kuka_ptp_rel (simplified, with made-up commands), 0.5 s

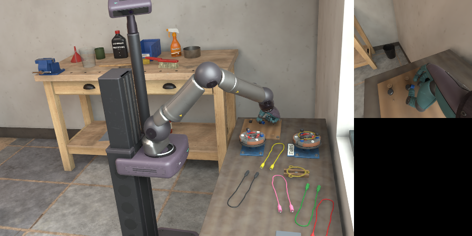R joints 9 45 50 94 2 31 -12, 462 355 21, -44 25 -86, 67 73 -13, 11, tips 17 28 107, 17 65 108, 6 44 74, -10 40 66, -22 39 59. Torso joints 571. Base. Camera 662 -1427 829, -31 87 -39, 95 29 -10

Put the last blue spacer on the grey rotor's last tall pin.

PTP_REL {A1 -0.20, A2 1.34, A3 -0.50, A4 0.39, A5 -0.38, A6 -1.35, A7 -0.66}
GRIP(6.6)
SET_thumb({thumb_x 0.0, thumb_y 5.6, thumb_z -0.2})
SET_index({index_x 0.4, index_y -5.3, index_z 0.2})
